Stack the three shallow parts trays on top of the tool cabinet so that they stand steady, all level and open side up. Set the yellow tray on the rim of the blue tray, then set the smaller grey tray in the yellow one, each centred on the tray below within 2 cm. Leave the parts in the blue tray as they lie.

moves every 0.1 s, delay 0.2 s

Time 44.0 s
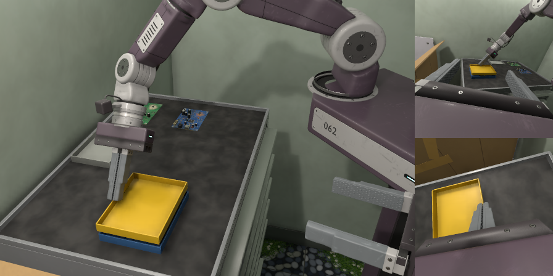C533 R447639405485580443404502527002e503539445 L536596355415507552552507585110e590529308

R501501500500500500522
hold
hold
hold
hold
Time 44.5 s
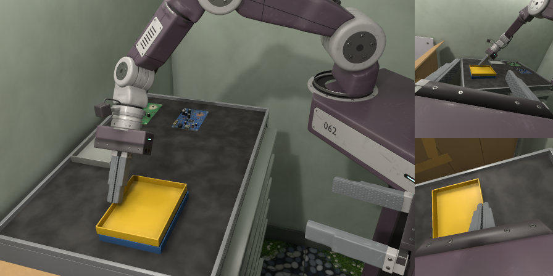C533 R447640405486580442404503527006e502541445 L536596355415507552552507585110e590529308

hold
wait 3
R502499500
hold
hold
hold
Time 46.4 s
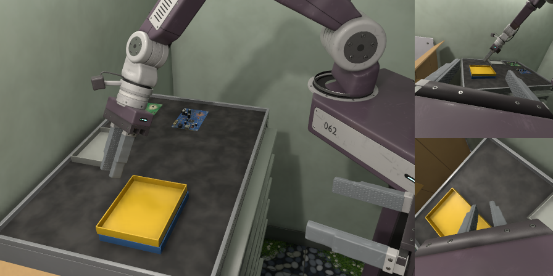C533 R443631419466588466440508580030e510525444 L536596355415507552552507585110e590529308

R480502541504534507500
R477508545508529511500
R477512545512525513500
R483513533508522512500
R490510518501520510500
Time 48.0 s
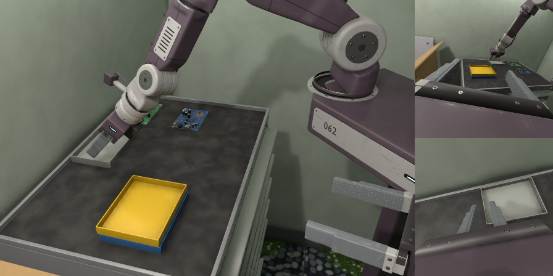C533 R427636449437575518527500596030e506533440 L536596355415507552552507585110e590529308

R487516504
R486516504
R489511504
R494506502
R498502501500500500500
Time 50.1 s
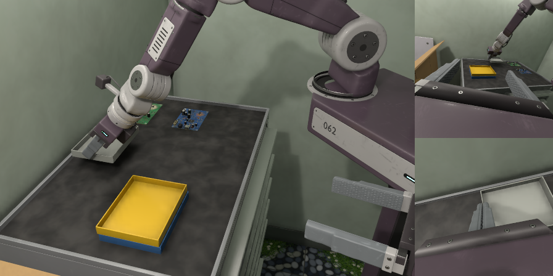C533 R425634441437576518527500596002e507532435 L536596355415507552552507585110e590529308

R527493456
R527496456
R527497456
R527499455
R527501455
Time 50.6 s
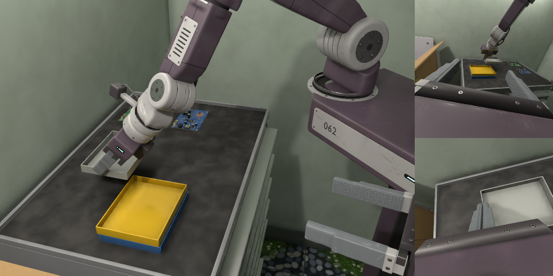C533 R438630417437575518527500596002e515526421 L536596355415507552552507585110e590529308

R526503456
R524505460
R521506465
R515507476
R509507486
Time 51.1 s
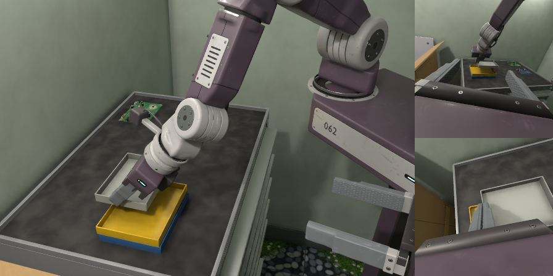C533 R452631394437576518527500596002e523528406 L536596354415507552552507585110e590529308

R504504495
hold
hold
hold
hold
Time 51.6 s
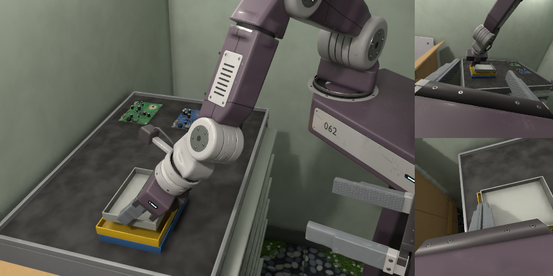C533 R456634386437576518527500596002e526531401 L536596354415507552552507585110e590529308

hold
hold
R499500502
hold
hold
hold
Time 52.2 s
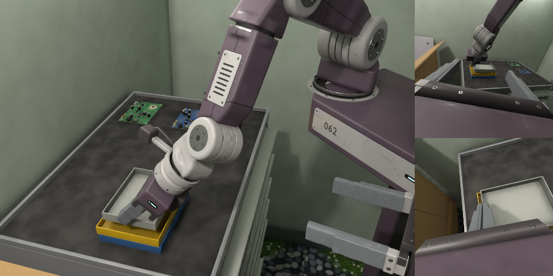C533 R456634387437576518527500596002e525531401 L536596354415507552552507585110e590529308

R501502502
R502505502
R501507502
R501508502
R501508503
R501507503
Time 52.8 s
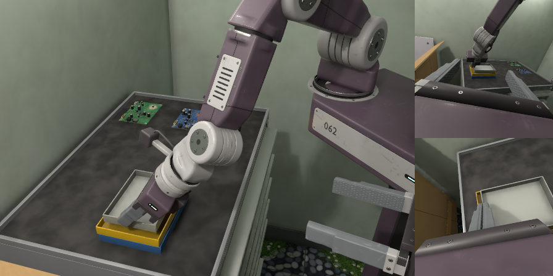C533 R456636387437576518527500596002e525532401 L537596354415507552552507585110e590529308

R501505502
R501503502
hold
R501500502
R501500501
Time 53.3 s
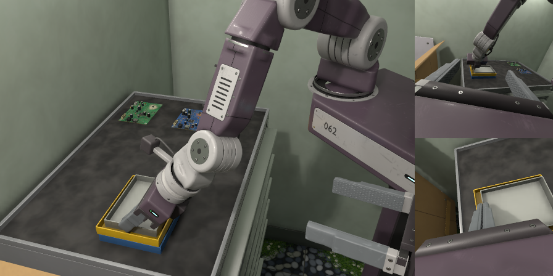C533 R456639387437576518527500596002e524535400 L536596354415507552552507585110e590529308

hold
hold
R501499501499500500510
R501499501499500500507
hold
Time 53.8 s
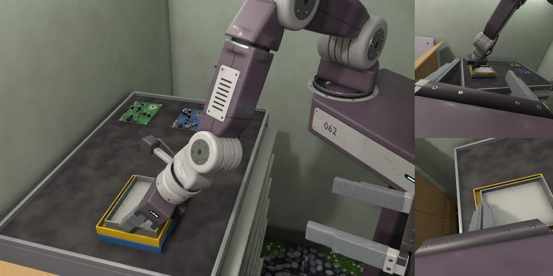C533 R456640387437576518527500596002e524535400 L536596354415507552552507585110e590529308

hold
R502496501
R504490500
R510479498
R518465496
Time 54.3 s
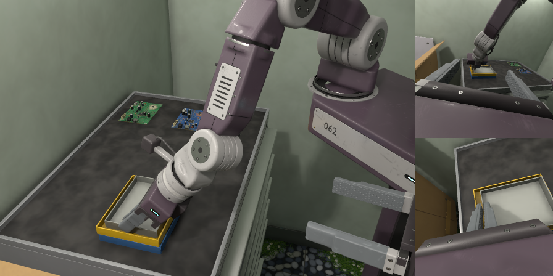C533 R456639387437576517527500596007e524534400 L536596354415507552552507585110e590529308

R526456495
R530453494
R527459494501500500540
R520471496501501500540
R511484499501501499540
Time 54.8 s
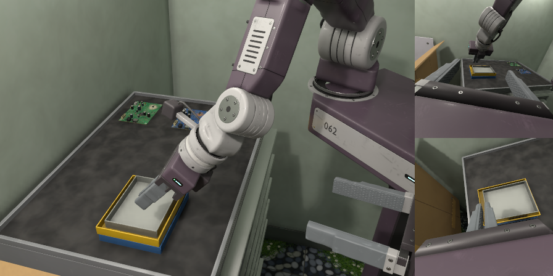C533 R468619384437576517527501596007e535520404 L537596355415507552552507585110e590529308

R504494501500500499536
R501498501500500500500
hold
hold
hold
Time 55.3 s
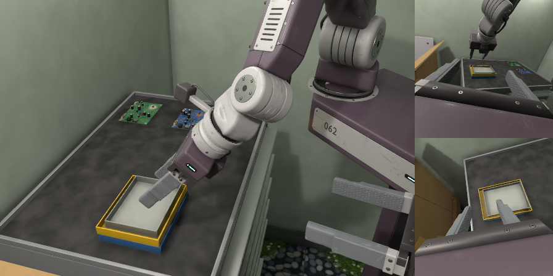C533 R472613383437576517527500596060e540514406 L536596354415507552552507585110e590529308

hold
hold
hold
hold
hold
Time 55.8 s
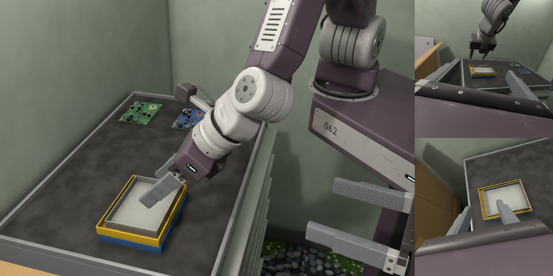C533 R472613383437576518527500596060e540514406 L536596354415507552552507585110e590529308

hold
hold
hold
hold
hold
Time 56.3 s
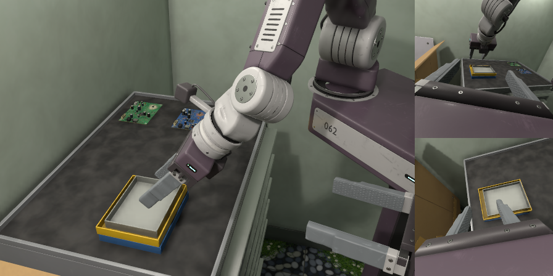C533 R472613383437576518527500596060e540514406 L537596354415507552552507585110e590529308

done
